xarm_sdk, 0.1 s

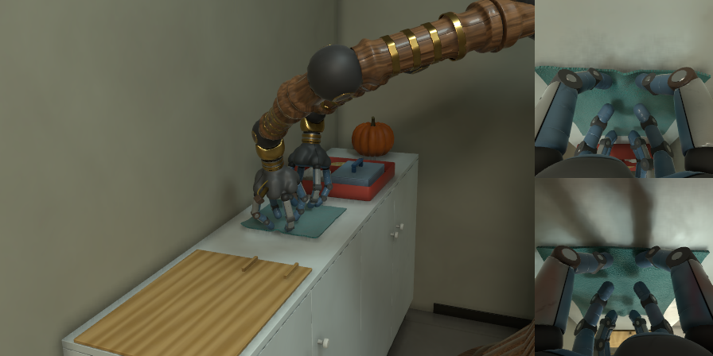R 722 -7 786, 0 27 -96, -71 68 19, 52, tips 0 -35 178, 36 1 178, 0 37 179, -36 0 179. L 723 166 787, 1 -28 -96, 70 69 -19, 53, tips 0 37 179, 36 -1 179, 0 -36 179, -36 0 179. Base. Camera 56 1579 1391, 43 -85 -29, -90 -44 -4
right.set_servo_cartesian([722.0, -7.5, 786.0, 168.9, 11.0, -135.6])
right.set_gripper_position(227)
right.move_thumb(0.0, -35.0, 178.2)
right.move_index(35.7, 0.7, 178.1)
right.move_middle(-0.1, 36.7, 179.0)
right.move_ring(-36.3, -0.3, 179.1)
left.set_servo_cartesian([722.7, 165.8, 787.3, -168.7, 11.4, 136.7])
left.set_gripper_position(233)
left.move_thumb(0.0, 36.6, 178.7)
left.move_index(36.1, -0.7, 178.8)
left.move_middle(-0.1, -36.5, 179.0)
left.move_ring(-35.9, 0.3, 178.8)
base.move(0.0, 0.0, 0.0)

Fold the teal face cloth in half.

right.set_servo_cartesian([720.7, -9.4, 783.1, 168.5, 11.1, -135.7])
right.set_gripper_position(198)
right.move_thumb(0.0, -32.0, 179.2)
right.move_index(32.7, -0.3, 179.1)
right.move_middle(-0.1, 31.7, 179.0)
right.move_ring(-30.3, -0.3, 179.1)
left.set_servo_cartesian([722.1, 168.2, 784.2, -168.5, 11.5, 136.8])
left.set_gripper_position(197)
left.move_thumb(0.0, 31.6, 178.7)
left.move_index(31.1, 0.3, 178.8)
left.move_middle(-0.1, -31.5, 178.9)
left.move_ring(-31.0, 0.3, 178.8)
